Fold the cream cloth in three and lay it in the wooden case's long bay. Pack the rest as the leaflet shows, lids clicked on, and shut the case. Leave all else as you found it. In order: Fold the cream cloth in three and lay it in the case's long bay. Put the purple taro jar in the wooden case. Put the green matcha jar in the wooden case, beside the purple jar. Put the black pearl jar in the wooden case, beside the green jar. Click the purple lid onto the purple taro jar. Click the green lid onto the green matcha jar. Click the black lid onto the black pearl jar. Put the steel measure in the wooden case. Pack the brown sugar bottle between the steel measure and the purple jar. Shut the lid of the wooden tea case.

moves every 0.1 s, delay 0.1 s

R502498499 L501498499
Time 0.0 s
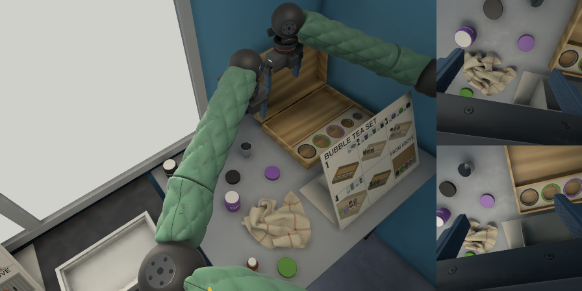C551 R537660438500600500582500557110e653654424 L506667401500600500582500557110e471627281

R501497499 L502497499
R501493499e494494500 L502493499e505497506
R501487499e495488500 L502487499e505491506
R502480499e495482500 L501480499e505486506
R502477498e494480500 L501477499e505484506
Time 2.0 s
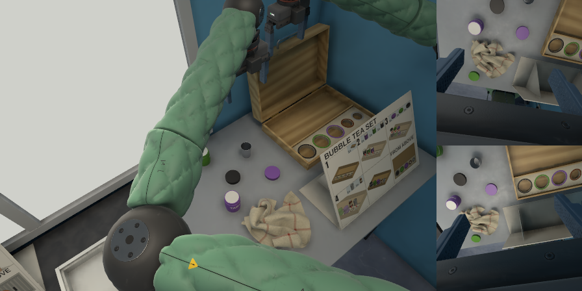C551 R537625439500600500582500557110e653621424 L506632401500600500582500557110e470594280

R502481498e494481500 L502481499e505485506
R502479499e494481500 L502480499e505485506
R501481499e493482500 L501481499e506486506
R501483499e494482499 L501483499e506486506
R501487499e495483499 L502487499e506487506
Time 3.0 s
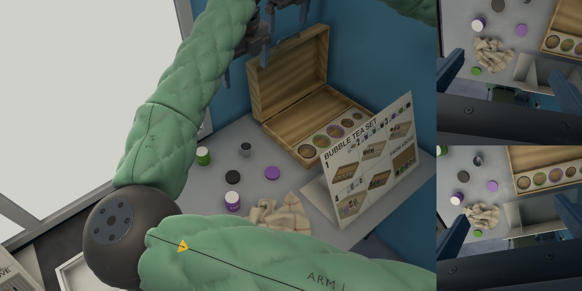C551 R537613439500600500582500557110e653607424 L506620401500600500582500557110e470580280

hold
B500501499
B501506498
B501512495
B502518492
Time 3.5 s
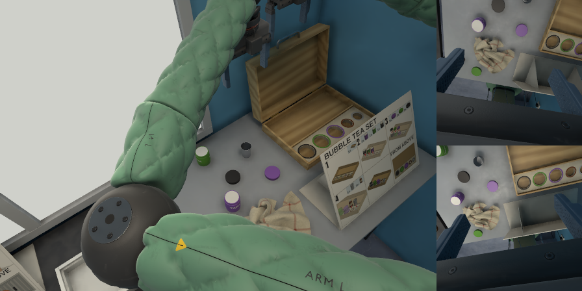C551 R537613439500600500582500557110e653607423 L506620401500600500582500557110e469580280

B503524490
B504530487
B504535485
R499498498 B505540483
B506543481
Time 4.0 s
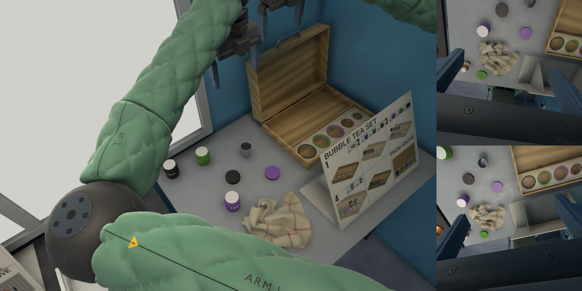C551 R532613437500600500585500553110e647607417 L499620401500600500585500553110e458580282

B507548479
B507551478
B507553477
B507554477
B507554477
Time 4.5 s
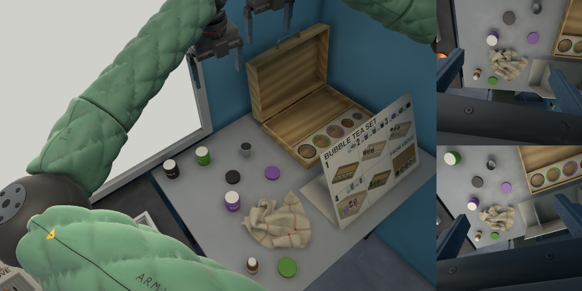C551 R523613434500600500589500546110e637607405 L487620402500600500589500546110e438580286

B507554477
B507555477
B506552478
B506550479
B507548479
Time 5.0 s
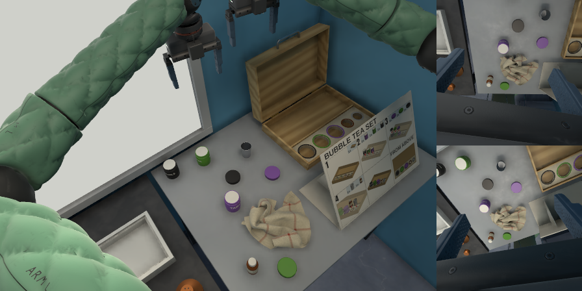C551 R512613432500600500592500538110e624607393 L474620402500600500593500538110e415580292

B506544481
B505540483
B504535485
B504529487
B503524490
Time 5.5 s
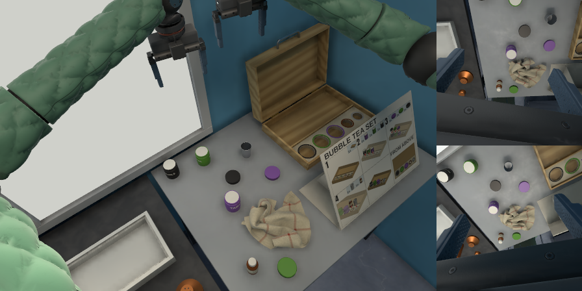C551 R505613431500600500595500532110e613607385 L464620404500600500595500532110e398580298

B502517493
B501512495
hold
hold
hold
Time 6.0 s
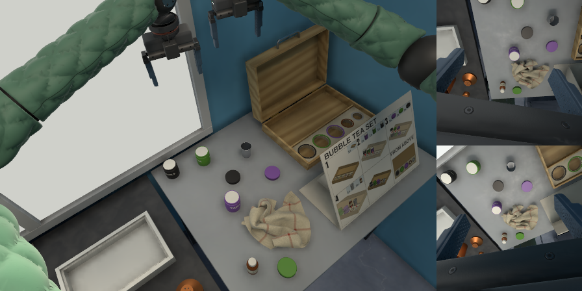C551 R502613431500600500595500530110e609607382 L462620405500600500595500530110e391580301

hold
hold
hold
Re497493502
R502498499e505481506
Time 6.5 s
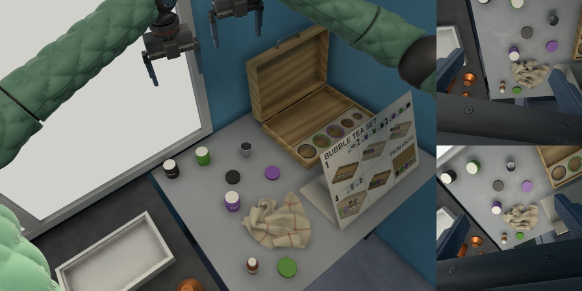C551 R502613431500600500595500530110e608607382 L462620405500600500595500530110e391580300

Re511468509
R504498499e511464509
Re508463508
Re504464507
Re504465505
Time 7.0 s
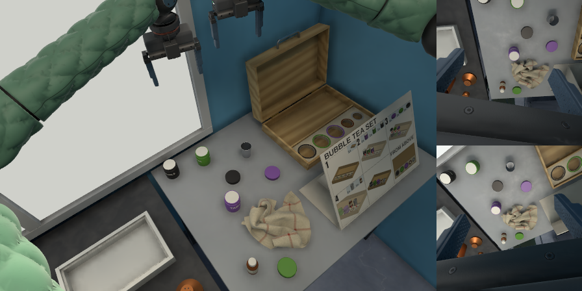C551 R503613431501600500595499530110e617591386 L462620405500600500595500530110e391580300

Re501463505
Re501464503
Re500463502
Re496463502
Re493465500 Le506502507
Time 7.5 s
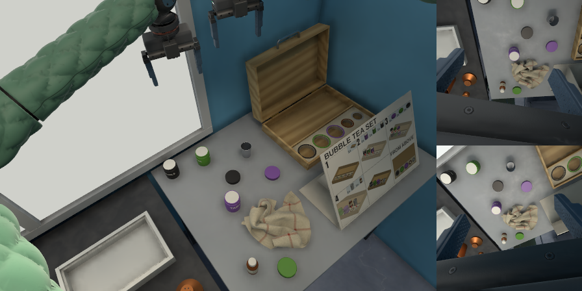C551 R503613431500600500595500530110e622570388 L462620405500600500595500530110e391580300

Re492463499
Re491467498
Re487468498
Re485467497
Re482467496
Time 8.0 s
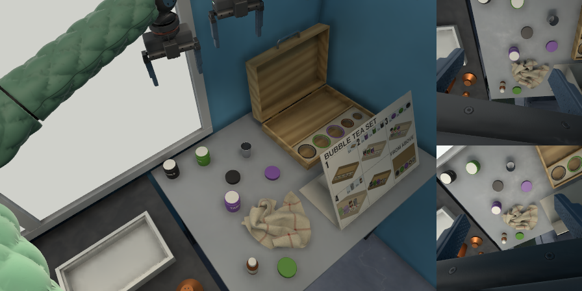C551 R503613431500600500595500530110e623548387 L462620405500600500595500530110e391579300

Re482470495
Re480470494
Re478470493
Re476473493
R501498499e475474492
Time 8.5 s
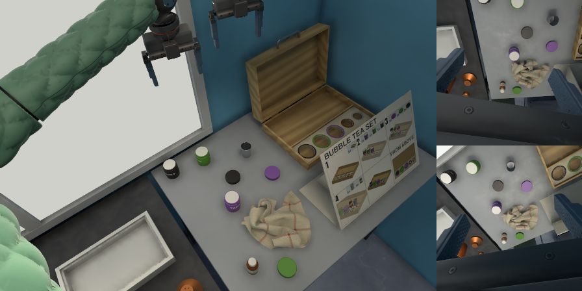C551 R503613431500600500595500530110e618527382 L462620405500600500595500530110e391579300

Re473476491
Re472477490
Re470479490
Re472484492
hold
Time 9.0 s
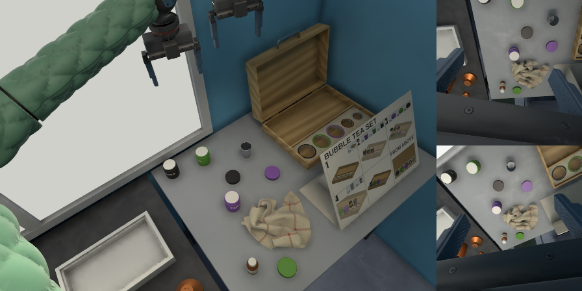C551 R503613431500600500595500530110e608508375 L462620405500600500595500530110e391579300

hold
hold
hold
R502498499
R503500497500499500496 L503500497500501500497
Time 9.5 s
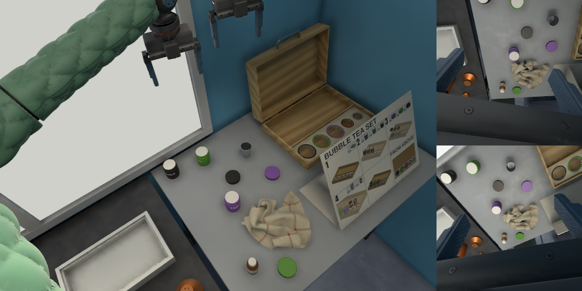C551 R503613431500600500595500530110e605504373 L462620405500600500595500530110e391579301

R510506493499498500500e503519509 L508509494500505500500
R520514489498497499488e517530514 L515520491500509500494
R530522485498495498500e531543519 L522530489500513500500
R537528482497493498492e538550520 L528537487500516500495
R539531481496493499500e538551517 L529540486500517500500
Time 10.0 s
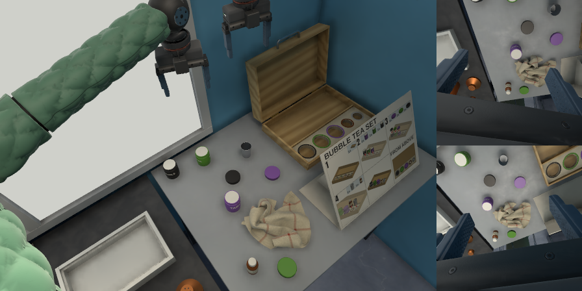C551 R512621426502600497593499536090e615512377 L468630401500600500599500515096e392583301

R539531480496493498492e533544512 L528542485500517500494
R538530479497493498500 L527541484500517500500
R535528479497493498492 L526540483500517500494
R536530479496492498500 L526540483501517500500
R537530479496492498492 L526541484500518500494
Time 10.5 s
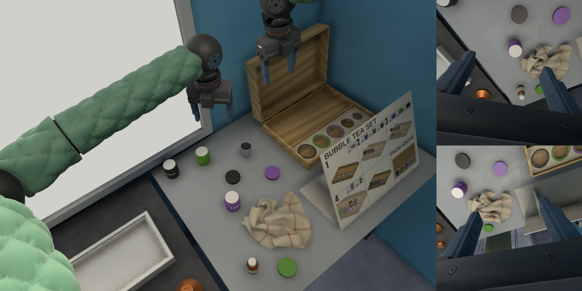C551 R532638416506599491587499548074e637528381 L484654393500600500598500482084e395595302

R538531479496493498500e521527502 L527542485500518500500
R538530480497493498492e522533502 L527541486500517500494
R538531481497493497500e521532501 L528542485500517500500
R538530480496493497492e523532499 L527541485500517500495
R537530480496493498500 L527541484500518500500
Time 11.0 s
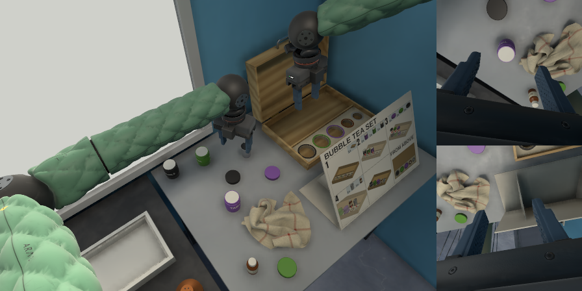C551 R553655405512598486580499560050e652540380 L498677386500600500587500451067e401606304

R534527481497493498496e520529497 L526540484500517500494e518519509
R527522483498494498500 L526540484500517499500e519519509
R520517487498496499500 L526541484501518499494e520521508
R509507494 L525540484501517500500e521521508
L525541484500517500494e523521509
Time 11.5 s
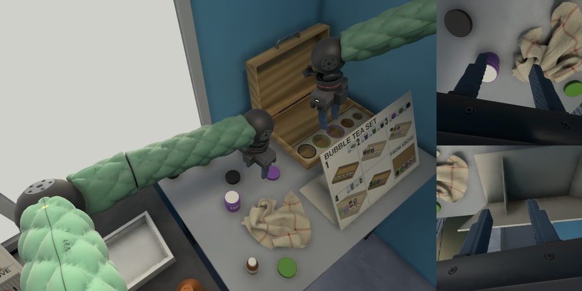C551 R568668398516597483573500568046e665551377 L513700378500600500566500425055e410616308

R499498498500500499500 L525540486500517500500e524521509
L524539485500516500497e524520508
L521531487500514500500
L514522490500510500500
L508511494
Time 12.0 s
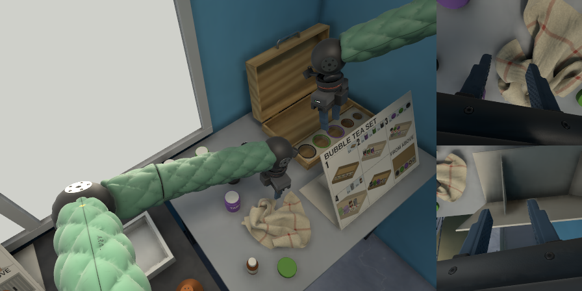C551 R569668398517597482573500568046e665551377 L526721371499600499542500409046e421626312

L501502498501501500500
hold
hold
hold
hold
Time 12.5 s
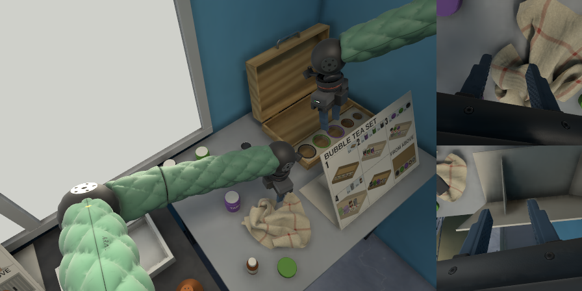C551 R568668397517597482573500568046e665551377 L527723370499600500539501408046e422628312

R499498498 L499498498
R499497498 L499497498
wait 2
L499500498
L499510498
L499521498
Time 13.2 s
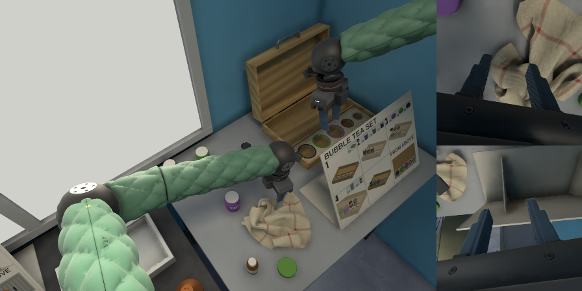C551 R568668397517597482573500568046e665551377 L527722370499600500539501408046e422627312

L500529498
L500531499
L500527499e512512500
L500520498
L499510499
